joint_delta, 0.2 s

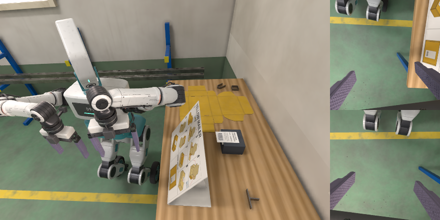R joints 119 10 -87 91 -61 98 -97, 373 14 182, 0 0 -100, 0 100 0, 128. L joints 144 50 -108 95 -53 112 -114, 381 280 273, 0 0 -100, -34 94 0, 128. Torso joints 238. Base. Camera 731 576 820, -73 -20 -65, -21 97 -7

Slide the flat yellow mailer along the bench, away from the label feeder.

R501500501501500500501500 L501501501502500500501500 B465500499
